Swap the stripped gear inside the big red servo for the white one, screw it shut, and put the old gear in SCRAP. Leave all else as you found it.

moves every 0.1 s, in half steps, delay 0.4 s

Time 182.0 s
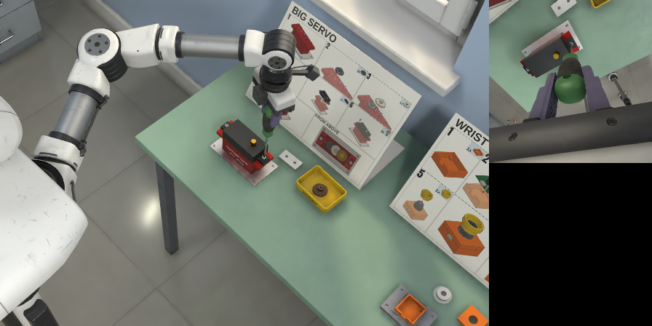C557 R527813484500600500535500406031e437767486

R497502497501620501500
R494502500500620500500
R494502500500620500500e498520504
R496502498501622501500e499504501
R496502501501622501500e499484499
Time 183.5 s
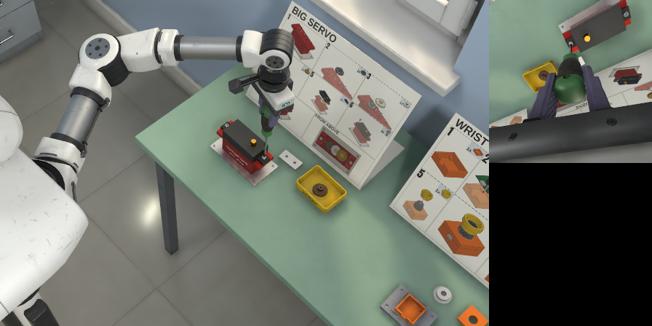C557 R525811483499600500449500586031e437771487

R504498499499382499500
R504498502499380499500
R504500502499380499500
R503500503499380499500
R501500504499382499500
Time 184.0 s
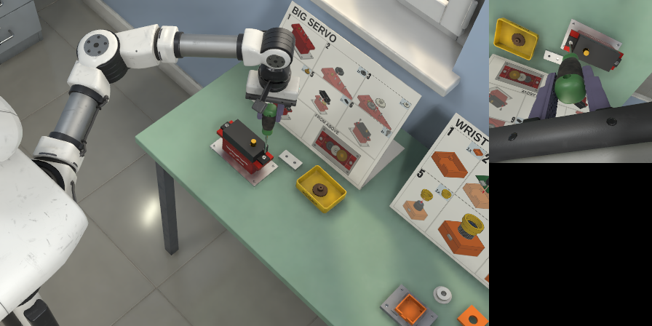C557 R526811482500600500400500505031e437767486

R501498504499382499500
R501498504500380500500e500492497
R500498500501380499500
R501502501500380500500
R498500504499380499500
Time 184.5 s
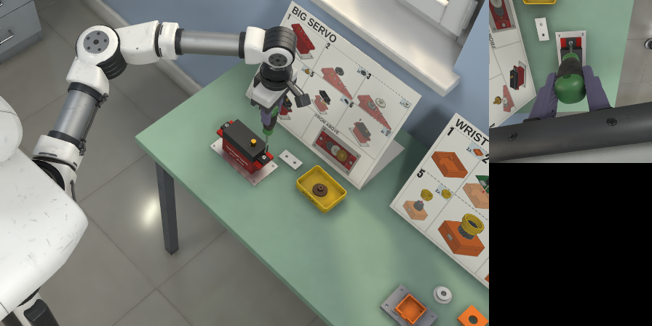C557 R527811483500600499451500413031e437763485

R497498506499380499500
R496500504499382499500
R497500503500382500500
R497500500500380500500e497492497
R497498500500380500500e496502501
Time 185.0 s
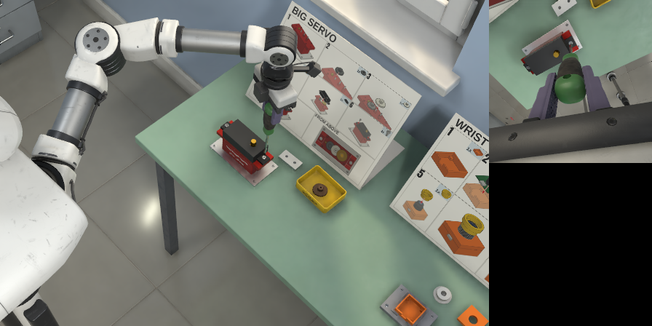C557 R527811484500600500556500417031e437759484

R493500501499380499500e494510505
R497500500500388500500
R499510499500430500500
R500518497500474500500
R500516500
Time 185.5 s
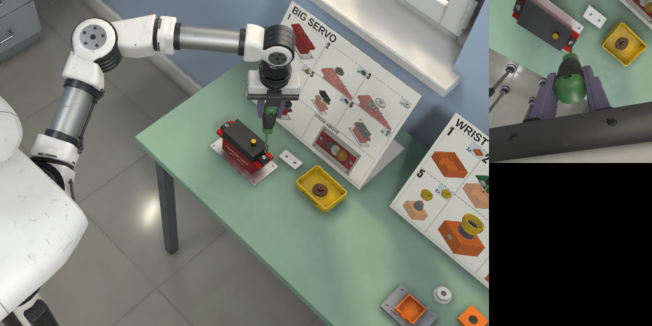C557 R526811484500600500599500513031e436756483

hold
R500502500
hold
R500502500500508500500
R501502501500550500500
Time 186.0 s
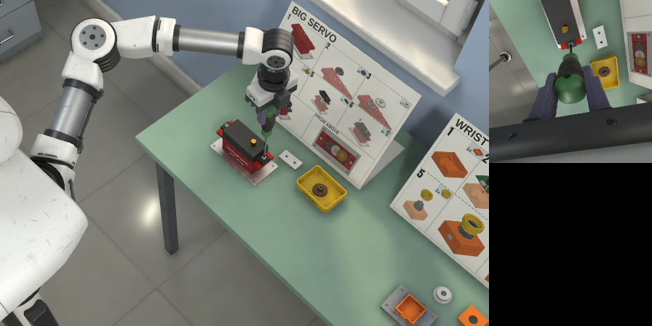C557 R526813484500600500578500562031e436756483

R503502503500594500500
R506502500501616501500
R504502499501620501500e505530509
R503502500500622500500
R501502499500622500500
